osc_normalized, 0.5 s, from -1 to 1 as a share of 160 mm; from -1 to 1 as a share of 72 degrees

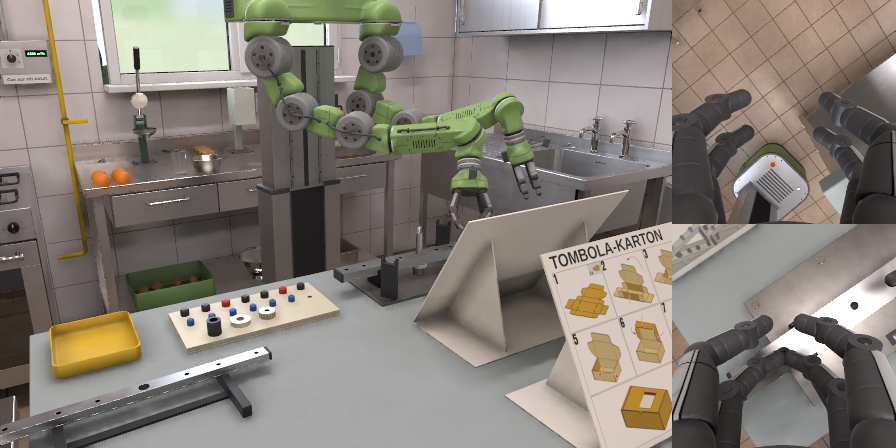R 592 85 107, 38 -32 -87, -64 -77 0, 17, tips 18 -16 146, 18 16 146, -18 7 145, -18 -7 145. L 516 423 139, 24 24 -94, 71 -71 0, 57, tips 18 37 146, 18 -36 147, -18 -36 147, -18 37 147. Base. Camera 1503 -952 554, -79 54 -31, 57 82 -1

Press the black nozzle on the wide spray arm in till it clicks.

[0.004, 0.002, -0.044, 0.000, 0.000, 0.000, 0.73, 0.000, 0.000, 0.000, 0.000, 0.000, 0.000, 0.000, 0.000, 0.000, 0.000, 0.006, -0.002, 0.000, 0.000, 0.000, 0.000, 0.000, 0.000, 0.09, 0.000, 0.000, 0.000, 0.000, 0.000, 0.000, 0.000, 0.000, 0.000, 0.000, 0.000, 0.000, 0.000, 0.000, 0.000]
